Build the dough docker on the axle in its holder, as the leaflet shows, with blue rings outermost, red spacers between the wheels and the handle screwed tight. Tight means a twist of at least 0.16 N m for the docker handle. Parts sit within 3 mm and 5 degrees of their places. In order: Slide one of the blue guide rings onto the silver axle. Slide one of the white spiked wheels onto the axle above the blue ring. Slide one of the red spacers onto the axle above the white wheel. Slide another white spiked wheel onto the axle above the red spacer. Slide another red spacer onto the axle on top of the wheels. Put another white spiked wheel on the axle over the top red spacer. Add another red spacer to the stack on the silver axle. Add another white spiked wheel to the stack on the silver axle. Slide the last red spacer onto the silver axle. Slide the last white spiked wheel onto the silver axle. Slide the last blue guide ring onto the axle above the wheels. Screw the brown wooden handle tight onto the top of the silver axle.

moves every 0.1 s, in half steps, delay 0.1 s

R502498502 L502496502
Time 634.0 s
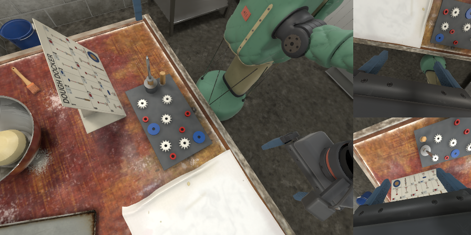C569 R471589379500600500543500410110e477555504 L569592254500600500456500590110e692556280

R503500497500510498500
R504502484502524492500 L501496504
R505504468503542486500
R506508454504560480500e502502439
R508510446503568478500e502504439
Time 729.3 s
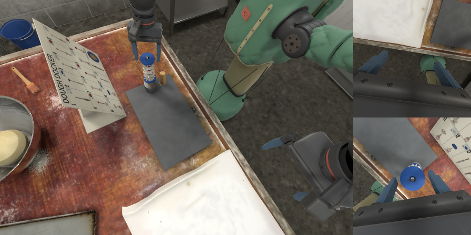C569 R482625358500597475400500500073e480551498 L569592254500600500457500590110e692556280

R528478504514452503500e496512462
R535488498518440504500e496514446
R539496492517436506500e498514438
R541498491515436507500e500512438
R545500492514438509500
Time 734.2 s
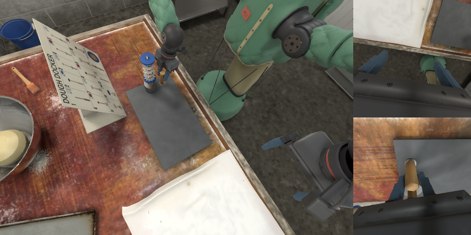C569 R495666367481597483567500426026e469575492 L569592254500600500457500590110e692556280

hold
hold
hold
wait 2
R502470502
R501442504
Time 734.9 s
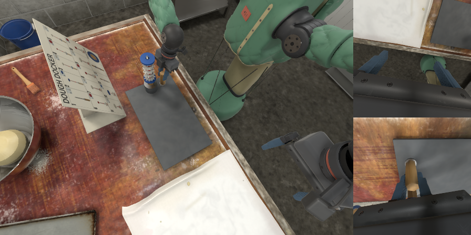C569 R495666367481597483567500426025e469575492 L569592254500600500457500590110e692556280

R505410505
R511394507e516454510
R515382507e520448511
R516384510e520452511
R516388510500504500500e521454507
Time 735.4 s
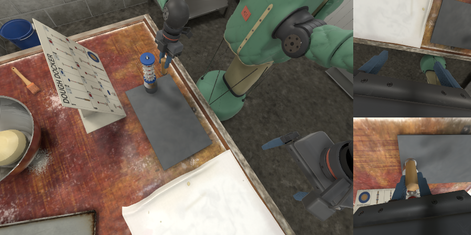C569 R497640368481597482567500426025e473564496 L569592254500600500457500590110e692556280

R513388507500508500500e522452503
R503384503500514500500e526452496
R489388495500518500500e525456489
R463410481500520500500e518470475
R440430468500522500500e510482463
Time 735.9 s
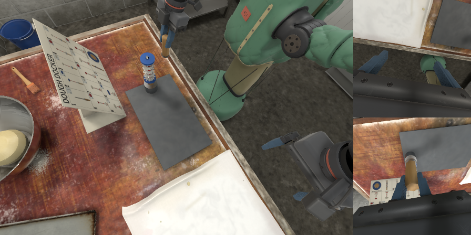C569 R497612367480597485559500419025e480551499 L569592254500600500457500590110e692556280

R430460466500520500500e503498458
R435482469500514502500e499506459
R451494479500508502500e497510467
R472494488
R488496497
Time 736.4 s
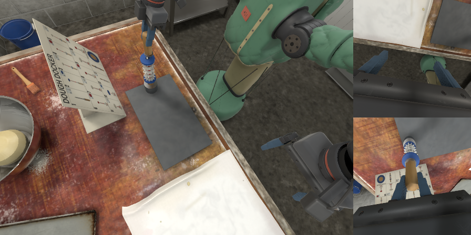C569 R482605359478597488547500412025e481548493 L569592253500600500457500590110e692556280

hold
hold
R502498502
R502500502
R502504502
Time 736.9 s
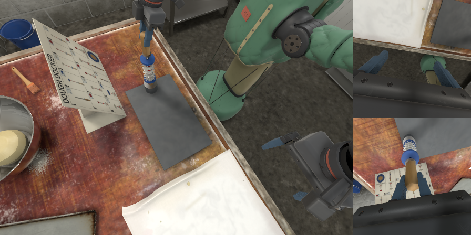C569 R481605358478597488547500412025e481549492 L569592254500600500457500590110e692556280

R502510502
R502510502
R501510504
R501508504
R502506502
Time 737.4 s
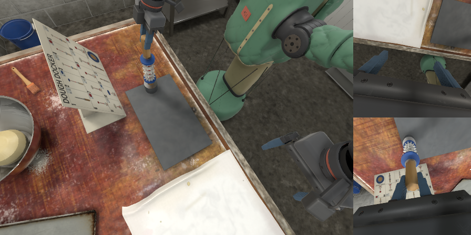C569 R481608359478597488547500412025e481550492 L569592254500600500457500590110e692556280

R502502502
R502500502
hold
hold
R502500502500510500500
R501500504500522500500
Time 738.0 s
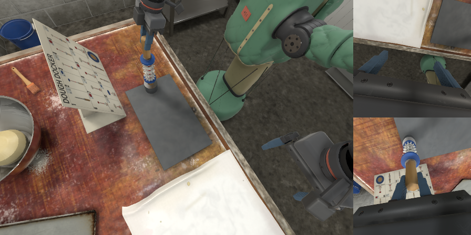C569 R481609358477597488547500412025e480550491 L569592254500600500457500590110e692556280

R501500504500530500500
R499500504500536500500e511488472
R499500504500540500500
R501500504500540500500
R501500504500540500500
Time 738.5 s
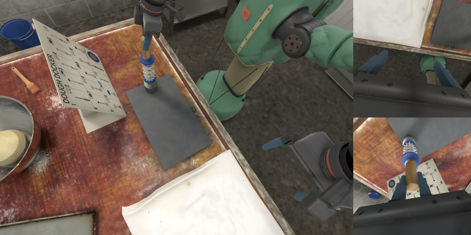C569 R481609359475597495518500402025e483546488 L569592254500600500457500590110e692556280

R501500504500540500500
R501500504500540500500e511490468
R501500504500540500500
R501500504500540500500
R501500504500540500500
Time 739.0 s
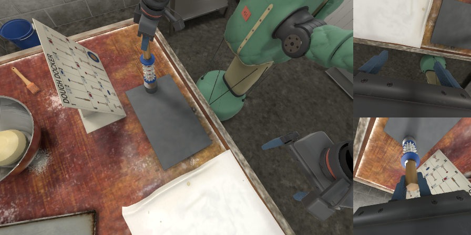C569 R481609359475597505482500402025e486542483 L569592254500600500457500590110e692556280

R501500504500540500500e511494468
R501500504500540500500
R501502504500540500500
R501502504500538500500
R501500504500524500500
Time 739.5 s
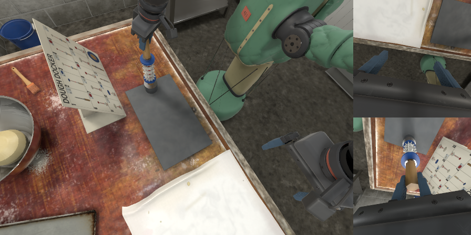C569 R481609359478597513449500414025e489539479 L569592254500600500457500590110e692556280

R501500504500510500500
hold
hold
R502502502500514500500
R502502502500528500500e508498473
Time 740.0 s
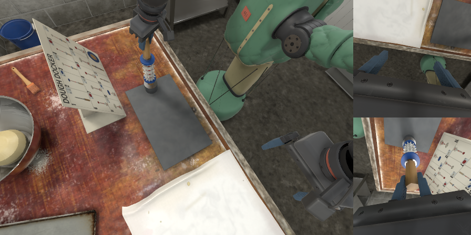C569 R481609359479597515442500419025e490539478 L569592254500600500457500590110e692556280

R501502504500542500500
R503502505500554500500
R503502505500564500500
R501502504500568500500e512498466
R501502504500570500500
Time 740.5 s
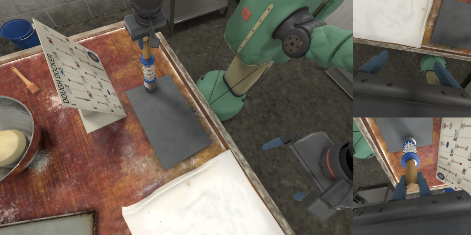C569 R481609359488597523412500453025e493536473 L569592254500600500457500590110e692556280

R503502505500572500500
R503500505500574500500
R503500505500574500500e509498477
R503500505500572500500
R503500503500572500500
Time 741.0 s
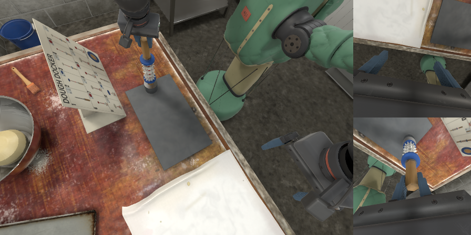C569 R481609360505597525401500516025e496534471 L569592254500600500457500590110e692556280

R503500503500572500500e507496485
R503500503500570500500
R503500503500572500500
R502500502500572500500
R501500504500574500500e511488496
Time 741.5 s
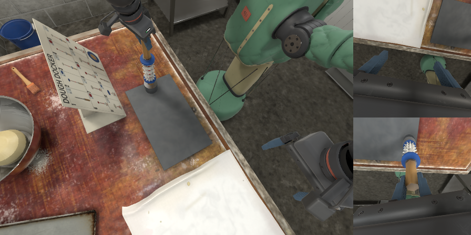C569 R482609359519597517431500573025e499530472 L569592254500600500457500590110e692556280

R502500502500572500500e499500504
R503500503500572500500e487510511
R502500502500572500500
R502500502500572500500e486510515
R502500502500572500500
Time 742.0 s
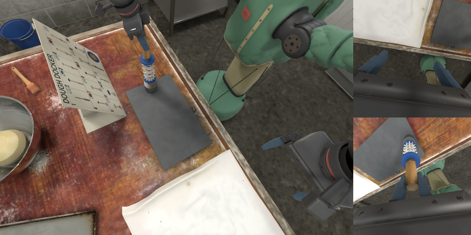C569 R482609359526597502490500600025e500527478 L569592254500600500457500590110e692556280

R502500502500570498500e502494511
R502500502500570498500e497500512
R502500502500566500500e500500510
R502500502500558500500e499500506
R502500502500546500500e493506503
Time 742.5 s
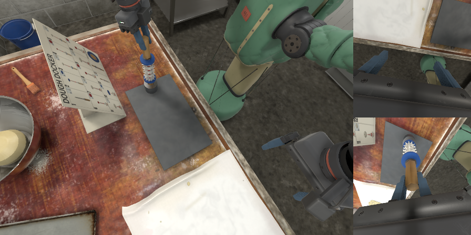C569 R482609359522597487550501587025e500525486 L569592254500600500457500590110e692556280

R502500502500534498500
R501500504500518498500
R502500502
hold
hold
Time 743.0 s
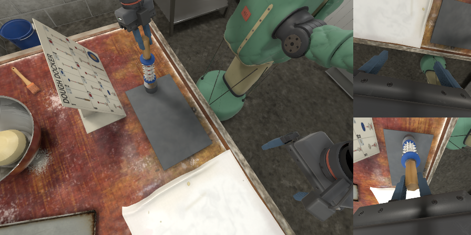C569 R482609358519597482567500574025e501523488 L569592254500600500457500590110e692556280

R501496504500500500500
hold
hold
hold
R502498502500500500517
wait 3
R501496504500498500500
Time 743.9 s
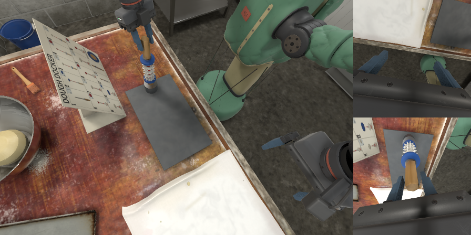C569 R482609358519597482567500574042e501523488 L569592254500600500457500590110e692556280

R501498504505480505500
R501502504510458512500
R501506504510436519500
R501504504510420521500
R499502506505404522500e481528467
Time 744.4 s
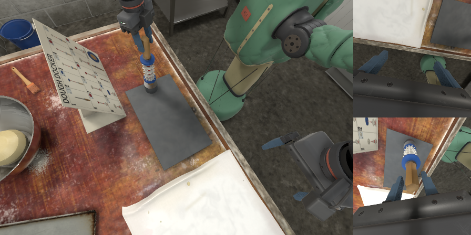C569 R482610359515599492544500590042e500525484 L569592254500600500457500590110e692556280

R499500504500396518500
R499500504496392516500
R499500504497388512500e464544494
R502500502496388507500
R502498502498386502500e460554495
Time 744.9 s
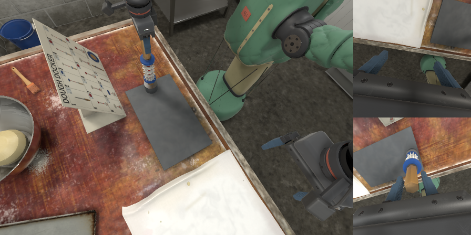C569 R481611359501600500453500588042e494532484 L569592254500600500457500590110e692556280

R502498502500392500500
R502498502500392500500
R502498502498392500500e465554492
R501498504498392500500
R501496504500392500500
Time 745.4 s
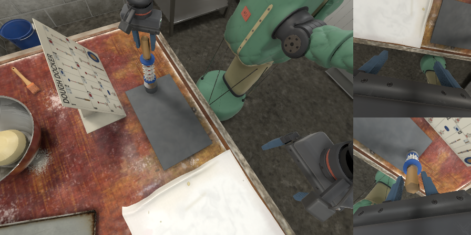C569 R481611359500600500400500506042e484545486 L569592254500600500457500590110e692556280

R502498502500390500500e472550486
R502498502500390500500
R502496502500390500500
R502498502500390500500e479548483
R502498502500388500500
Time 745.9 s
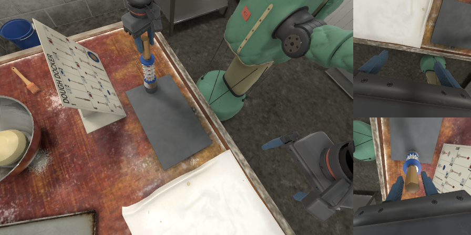C569 R481611359500600500441500419042e478557486 L569592254500600500457500590110e692556280

R501498504500392500500e483542484
R501498504500392500500
R502496502500428500500
R502498502500468500471
hold
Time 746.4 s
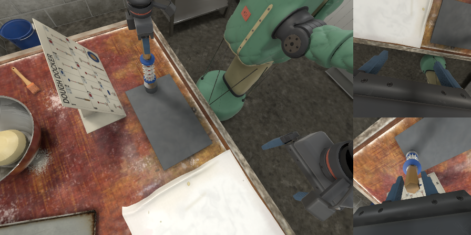C569 R481611359500600500528500404042e474566485 L569592254500600500457500590110e692556280

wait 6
R501496504
R501494504
hold
hold
R501494504500546500500e507488489
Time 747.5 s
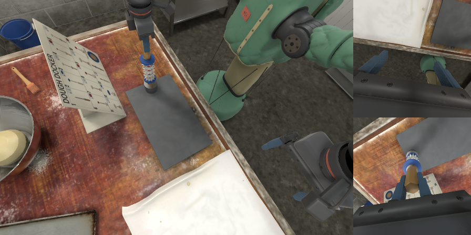C569 R481611359500600500531500405025e473566485 L569592254500600500457500590110e692556280

R501494504500592500500
R502496502500612500500e517466489
R502496502500612500500
R502496502500612500500e519466488
R501496504500614500500
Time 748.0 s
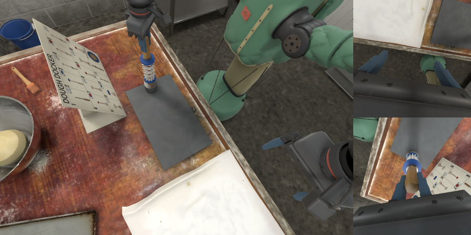C569 R481611359500600500459500409025e477559486 L569592254500600500457500590110e692556280

R501496504500612500500e522464486
R501496504500614500500
R502496502500616500500e527458481
R502496502500614500500
R501496504500614500500
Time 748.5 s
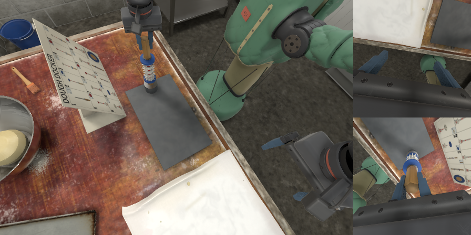C569 R481611359500600500401500490025e483547486 L569592254500600500457500590110e692556280

R501496504500614500500e532460478
R501496504500614500500
R503496503502612500500e537456471
R501496504500612500500
R501496504500612500500e542456468
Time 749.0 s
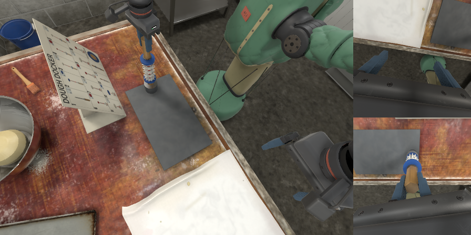C569 R481611359500600500441500581025e492534485 L569592254500600500457500590110e692556280

R501496504500614498500
R502496502500616498500
R502496502502614500500e552456459
R501496504502614500500
R501496504500612500500
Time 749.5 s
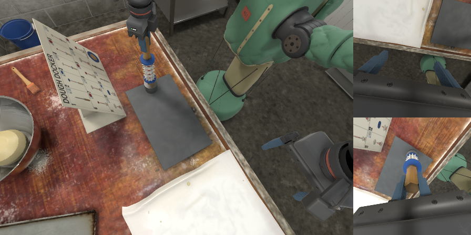C569 R481611359500600500540500592025e505521480 L569592254500600500457500590110e692556280

R501496504500606500500e558466452
R501494504500568500500
R501494504502526500512
hold
hold
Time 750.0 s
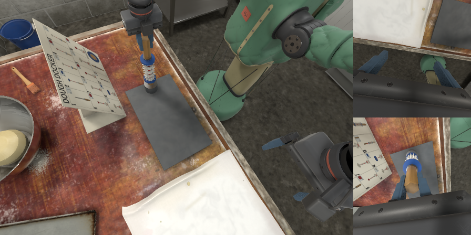C569 R482611359500600500590500543025e518512474 L569592253500600500457500590110e692556280

hold
hold
hold
R502498502
R502498502498492500500
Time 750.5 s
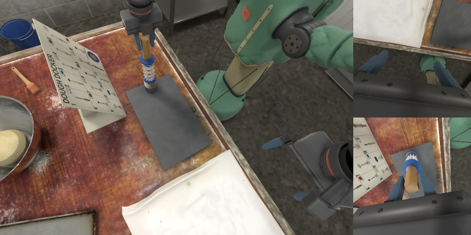C569 R481611359500600500590500543037e518512474 L569592254500600500457500590110e692556280

R502498502498452500500
R501498504500408500500
R499498504500384500500
R499498504500380500500e432560511
R502498502500382500500
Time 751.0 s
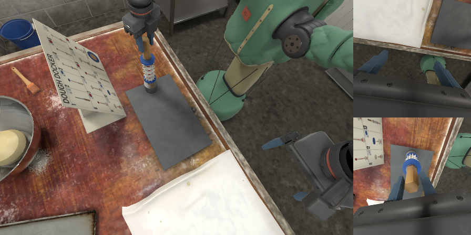C569 R482611359500600500554500584037e507519479 L569592254500600500457500590110e692555280

R504496501500382500500
R503496503498382500500e442564503
R501498504498380500500
R501498504500382500500
R499498504500382500500e457560492
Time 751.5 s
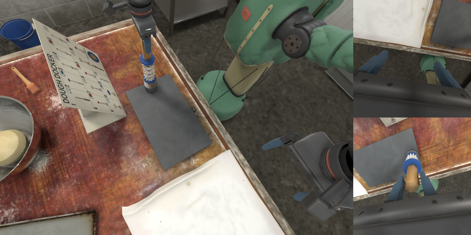C569 R482611359500600500450500587037e493533484 L569592254500600500457500590110e692556280

R502498502500382500500
R503498503500380500500e463558492
R502498502500382500500
R502498502498380500500e468556489
R502498502498384500500
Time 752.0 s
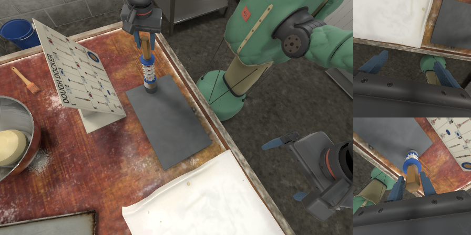C569 R482611359500600500400500495037e483547486 L569592254500600500457500590110e692556280

R502496502500380500500
R501498504500380500500e475550482
R502498502500382500500
R502498502500384500500
R502498502500388500500e482546481
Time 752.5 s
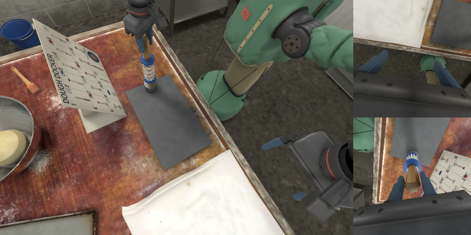C569 R481611359500600500458500409037e476559486 L569592254500600500457500590110e692556280

R501498504500388500500
R501496504500388500500e486540482
R501498504500384500500
R502496502500388500500e488538481
R502498502500420500500
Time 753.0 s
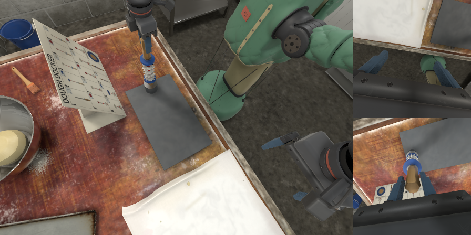C569 R481611359500600500557500418037e472569485 L569592254500600500457500590110e692556280

R502498502500464500476
hold
hold
hold
hold
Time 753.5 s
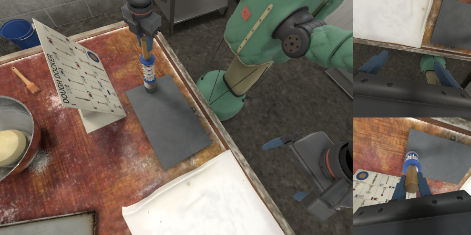C569 R481611359500600500583500444025e471572485 L569592254500600500457500590110e692556280

hold
R502496502500546500500
R502496502500592500500e510476492
R501496504500614500500
R501496504500612500500
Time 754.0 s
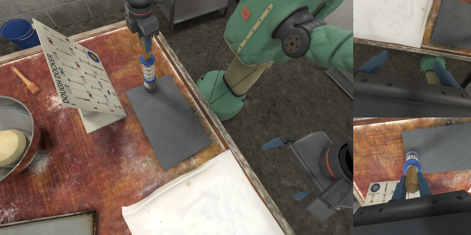C569 R482611359500600500552500415025e472569485 L569592254500600500457500590110e692556280

R501496504500614500500e514470491
R501496504500614500500
R501496504500614500500e519464488
R501496504502618500500
R501496504502618500500e522460484
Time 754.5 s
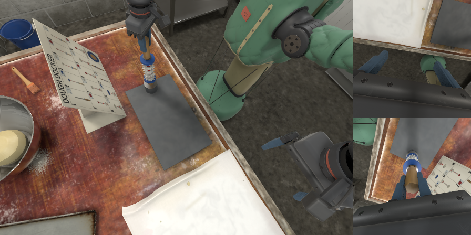C569 R482611359500600499453500412025e476560486 L569592254500600500457500590110e692556280

R501496504502620500500
R501496504502620500500e524460483
R501496504502620500500
R501496504502616500500e529458480
R501496504500616500500
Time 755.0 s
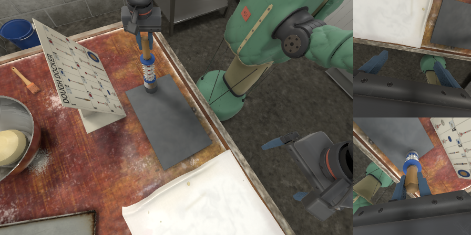C569 R481611359500600500400500502025e482548487 L569592254500600500457500590110e692556280

R502496502500620500500e534454477
R502496502502620500500
R503496503502616500500e537456471
R501496504500620500500
R501496504500620500500e544454469
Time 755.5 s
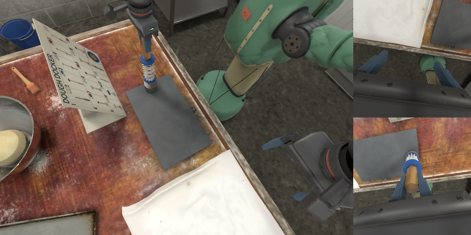C569 R481611359500600500455500589025e492534485 L569592254500600500457500590110e692556280

R501496504500620498500
R502496502500620500500e552454460
R502496502500620500500
R502496502500618500500e560456452
R501496504500616500500
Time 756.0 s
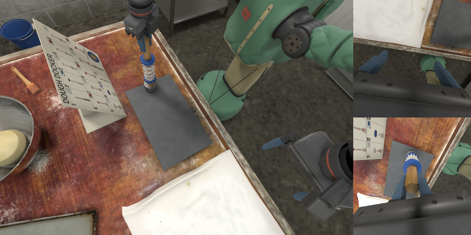C569 R481611359500600500559500581025e506520480 L569592254500600500457500590110e692556280

R501496504500584500500
R501496504500538500512
hold
hold
hold
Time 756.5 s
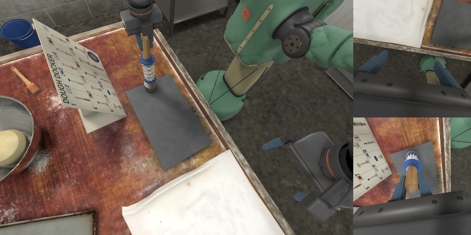C569 R481611359500600499590500544036e516513475 L569592254500600500457500590110e692555280

hold
hold
hold
hold
R502498502500452500500
